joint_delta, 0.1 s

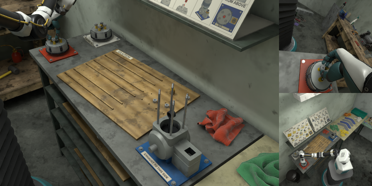R joints 45 17 60 51 -108 -88, 539 -273 106, 0 1 -100, -1 100 1, 18, tips 15 30 124, 24 64 125, 6 63 125, -10 41 66, -21 39 60. Torso joints 449. Base. Camera -788 -652 759, 79 -4 -61, -5 -100 0

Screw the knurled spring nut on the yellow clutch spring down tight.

R545484414462472391499t500500500i500500500m500500500r500500500l500500500 B500500500
